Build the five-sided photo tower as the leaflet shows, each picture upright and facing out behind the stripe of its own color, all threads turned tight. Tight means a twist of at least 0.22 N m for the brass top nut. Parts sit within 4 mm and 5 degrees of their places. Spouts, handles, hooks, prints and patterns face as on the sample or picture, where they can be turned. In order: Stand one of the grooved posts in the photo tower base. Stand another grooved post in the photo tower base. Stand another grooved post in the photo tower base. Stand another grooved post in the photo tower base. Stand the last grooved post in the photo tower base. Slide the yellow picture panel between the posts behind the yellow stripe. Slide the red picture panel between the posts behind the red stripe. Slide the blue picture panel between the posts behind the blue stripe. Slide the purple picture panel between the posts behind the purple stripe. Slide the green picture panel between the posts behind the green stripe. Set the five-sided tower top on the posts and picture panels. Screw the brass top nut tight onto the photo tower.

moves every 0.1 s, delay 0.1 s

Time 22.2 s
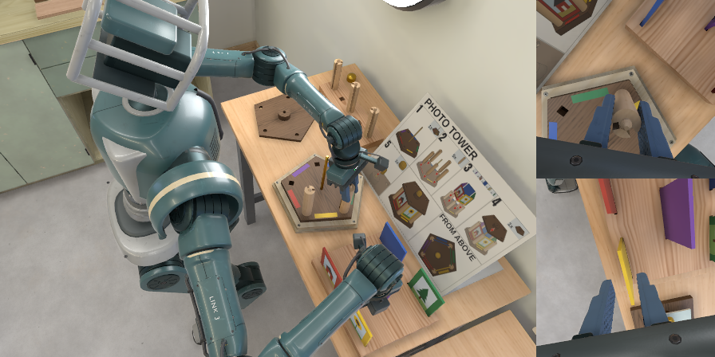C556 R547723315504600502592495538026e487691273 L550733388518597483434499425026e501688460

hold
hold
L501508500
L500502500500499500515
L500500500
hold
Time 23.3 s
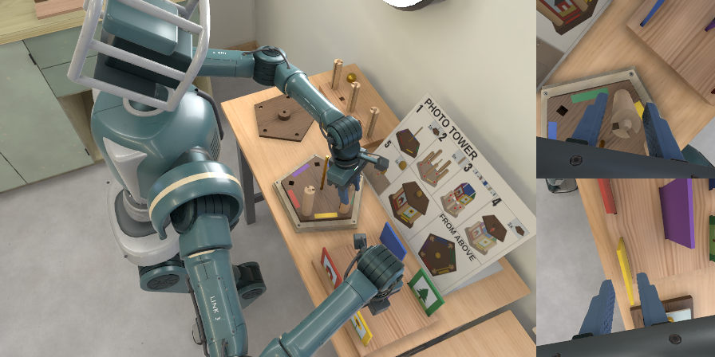C556 R548723315504600502592496538026e487691273 L550732388518597484435499424041e501687460

L500476500
L500474502e502490498
L501474513
L502478527500498500500
L503484543500496499500
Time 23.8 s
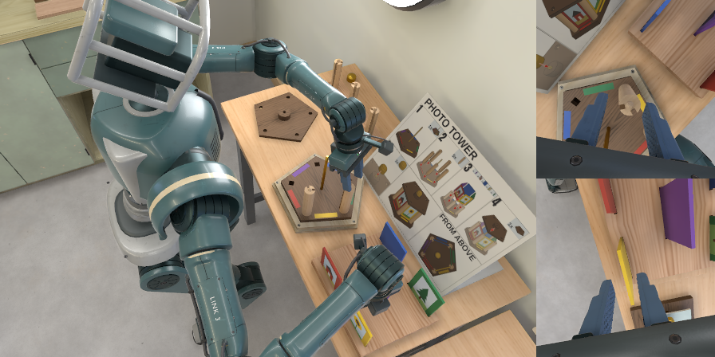C556 R548723315504600502592496538026e487691273 L551719394519597484436500423041e501681465

L504491553500495498500
L504496559500495498500
L504497559499494499500
L504497559499493498500
L504497559500492498500
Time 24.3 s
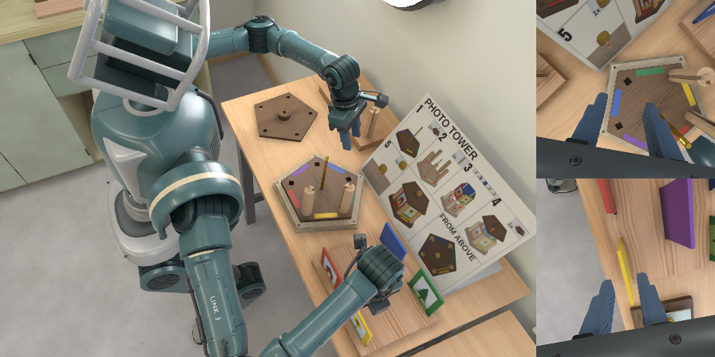C556 R548723315504600502592496538026e487691273 L553716424524596485444501417041e493682488

L504497560500492498500
L504497560499492497500
L504496559499492497500
L504496559499492497500
L504497559499492497500
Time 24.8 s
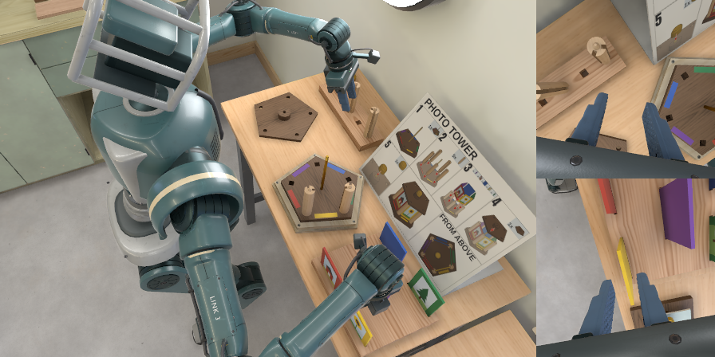C556 R548723315504600502592496538026e487691273 L556714457531594488458502409041e480682506

L504497560499492497500
L504497560498492498500
L504497559498493498500
L504498559499494497500
L503500558499494497500
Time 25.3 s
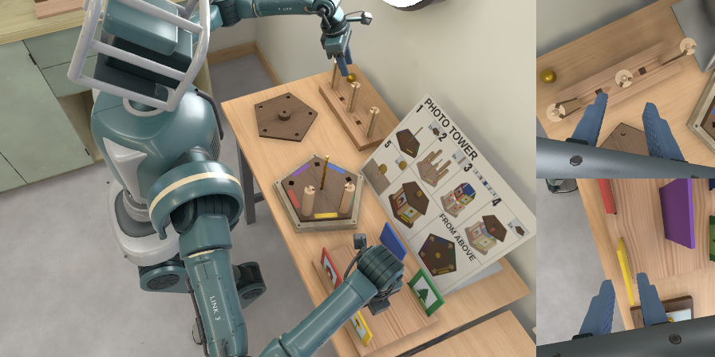C556 R548723315504600502592496538026e487691273 L558712489537592489471501404041e468683516

L502509550499495498500
L502518539500497499500
L502521524500498500500
L501518510
L500511502
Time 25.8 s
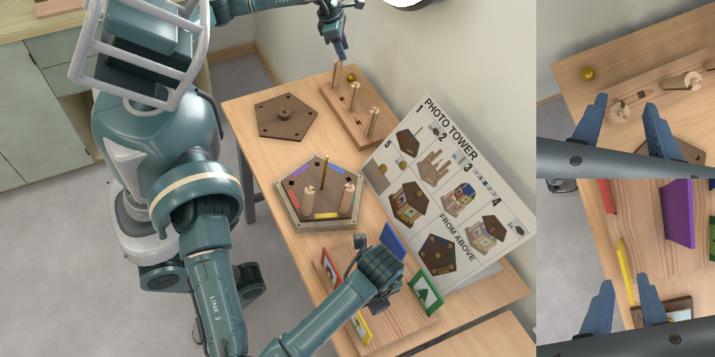C556 R548723315504600502592496538026e487691273 L559720507540591490476500403041e464686519

hold
L500500500
hold
L500502500
L500509500500500499500
L500518499
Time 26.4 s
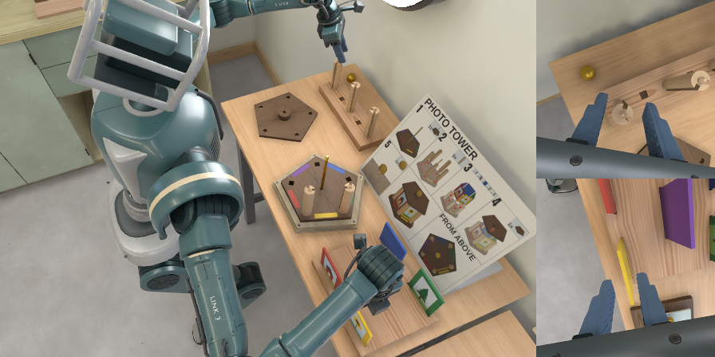C556 R548723315504600502592496538026e487691273 L559722507540591490476500403041e463687519

L500526500
L500530500500501500500
L499527500
L500519500
L500510500
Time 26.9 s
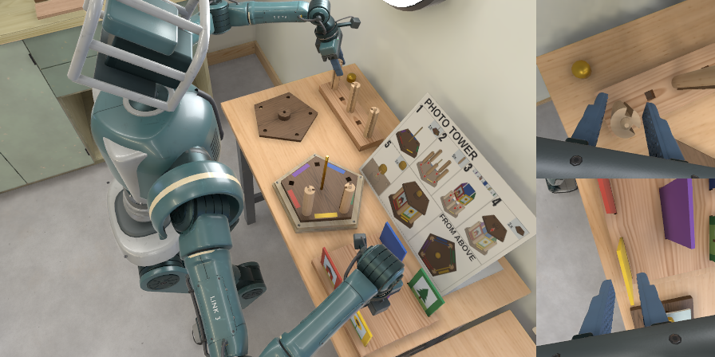C556 R548723315504600502592496538026e487691273 L559736507540591490475500403041e462692518

hold
hold
L500499500500500500460
hold
hold
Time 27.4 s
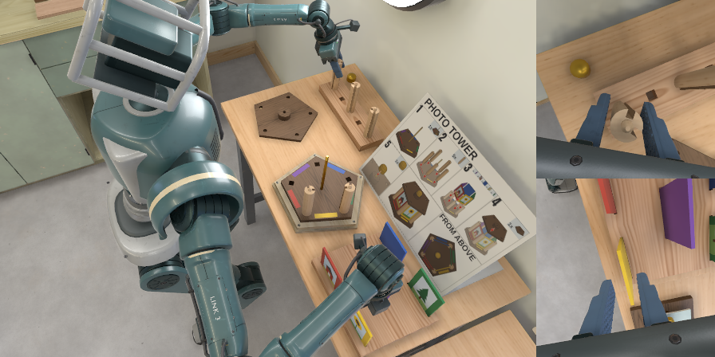C556 R548723315504600502592496538026e487691273 L559737507540591490475500403027e462693518

hold
hold
hold
L500493500
L500485499
L498478495500499500500
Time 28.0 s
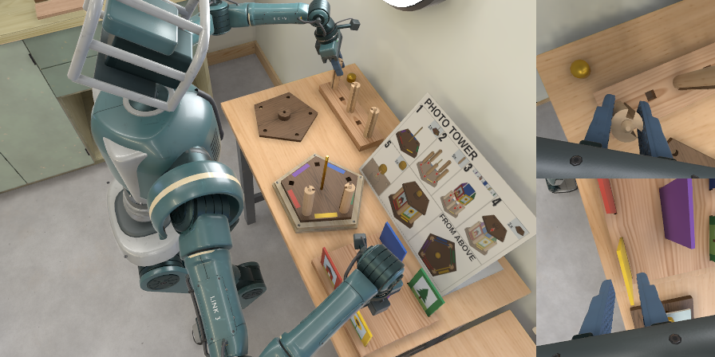C556 R548723315504600502592496538026e487691273 L559734506540591490475500403026e462692519

L495476488500497500500
L488480473500494501500
L483487458500491502500
L479493450499487502500
L477495447499484503500
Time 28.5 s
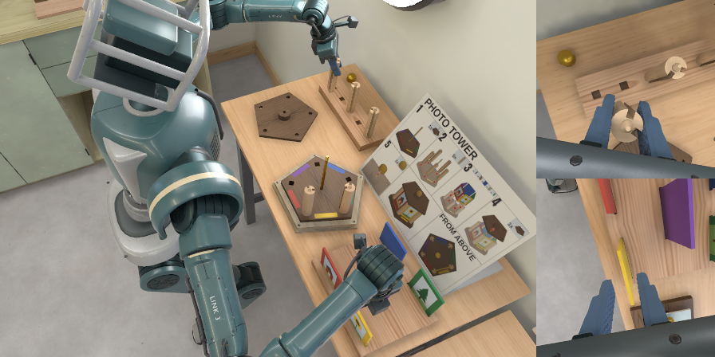C556 R548723315504600502592496538026e487691273 L552725490540592496489500401026e461689520

L476497447499482503500
L477497447500481502500
L477497447500479502500
L477497446500478501500
L477496446500478500500
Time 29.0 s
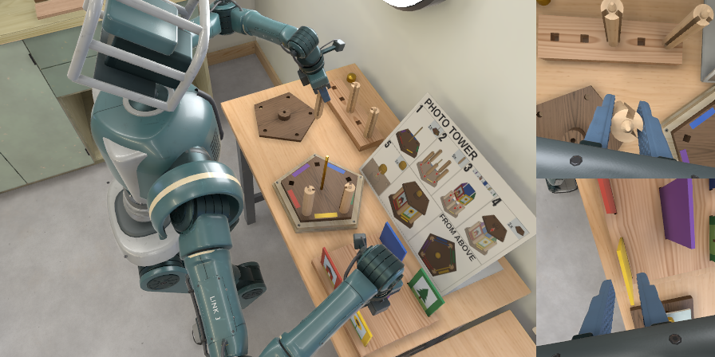C556 R548723315504600502592496538026e487691273 L539723461535593510526500403025e472690512

L477496447500478500500e534482472
L477496447500479499500e535463469
L476495447500480498500e534456463
R500500500 L476495446500482498500e531455456
L477496447500484498500e527454448
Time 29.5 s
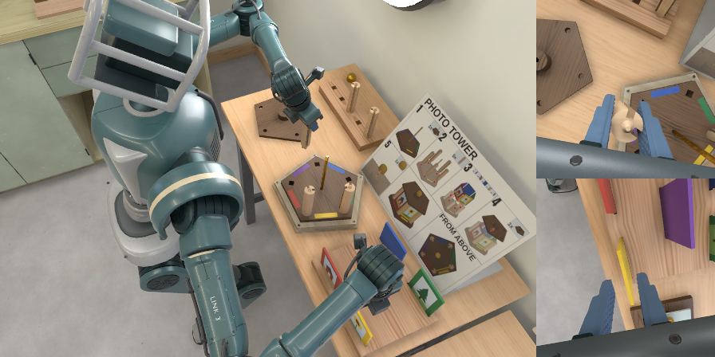C556 R548723315504600502592496538026e487691273 L525721433531592523559500419025e491672493

L479500451500487499500e519455449
L482503458500490499500e513468453
L488507472500494499500
L494511486499497500500
L498509495499499500500
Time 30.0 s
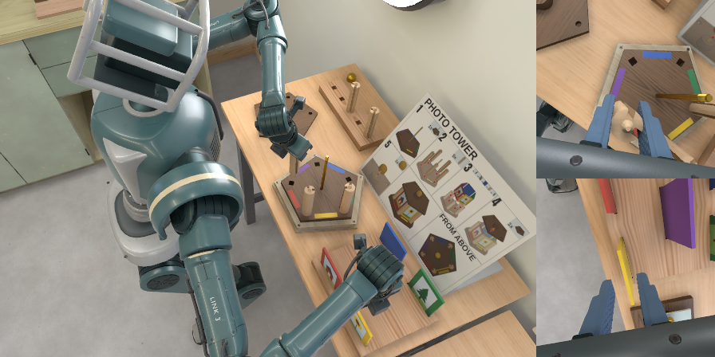C556 R548724315504600502592496538026e487691273 L517724414528591529571500430025e498661472

hold
hold
hold
L499505501
L498511501501500501500
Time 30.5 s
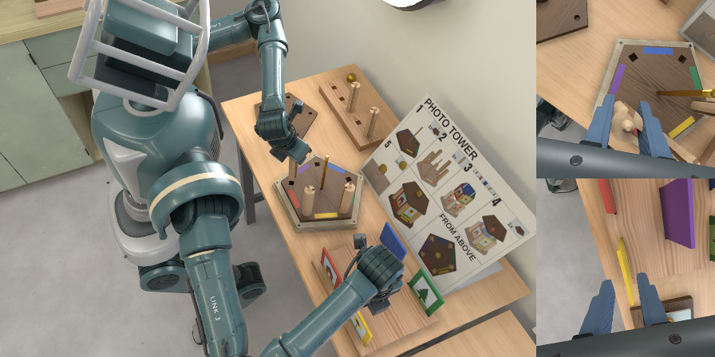C556 R548724315504600502592496538026e487691273 L517725414529591529571500430025e498661472

L498515501
L499515501
L499514501
L499513500
L500512500
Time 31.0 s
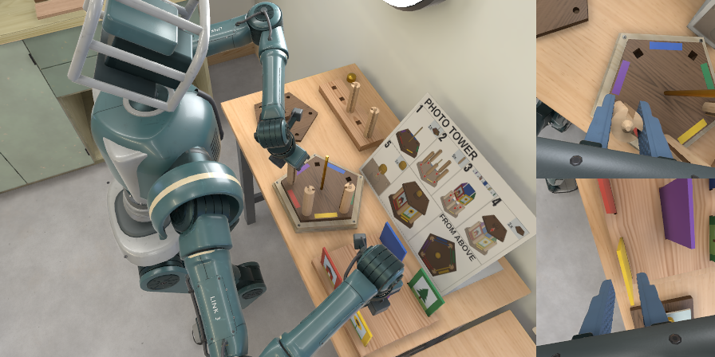C556 R548723315504600502592496538026e487691273 L516733414528591530571501430025e499665472

L500512501
L500509501
hold
hold
L500506501
L501510502
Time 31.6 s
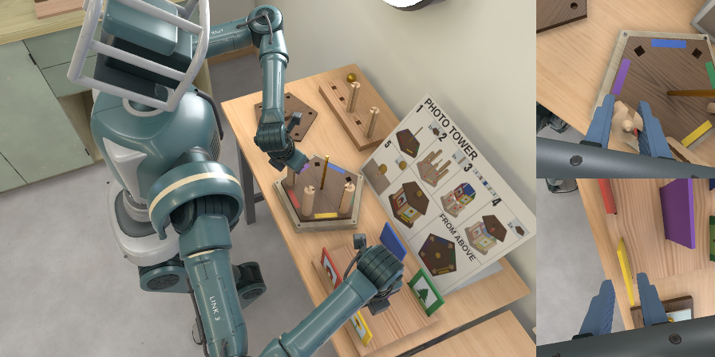C556 R548724315504600502592496538026e487691273 L516735414528591530571501430025e499667471

L501511502
L501514503
hold
hold
L500507502
L500502501501500501515
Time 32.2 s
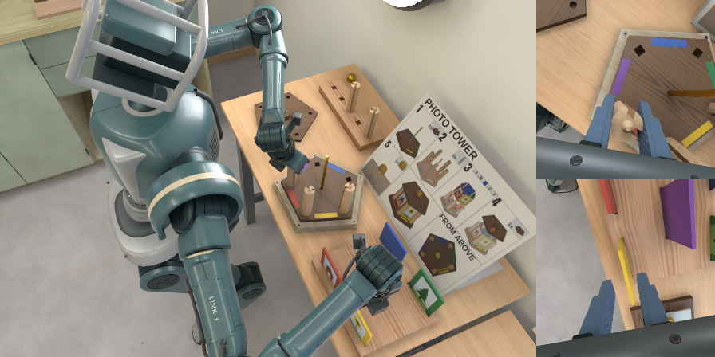C556 R547724315504600502592495538026e487691273 L516736414528591529571501430026e499667472

L499500500
L500499500
hold
hold
hold
